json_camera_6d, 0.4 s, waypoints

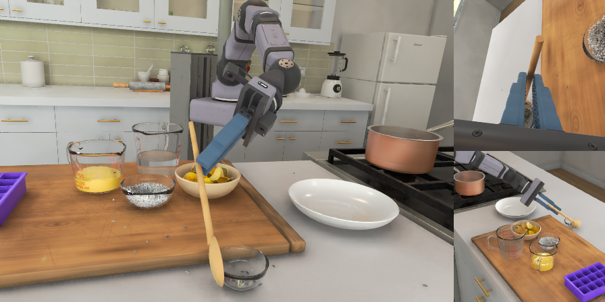R -35 19 543, -55 62 -55, -18 56 81, 10. Camera 303, 6 -96 -27
{"arm": {"position": [-0.035, 0.019, 0.543], "rotation": [-0.814, -0.547, 0.194, -0.182, 0.558, 0.810], "gripper": 0.010}}

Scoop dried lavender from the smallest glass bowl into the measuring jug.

{"arm": {"position": [-0.030, 0.012, 0.542], "rotation": [-0.815, -0.546, 0.193, -0.182, 0.558, 0.810], "gripper": 0.000}}
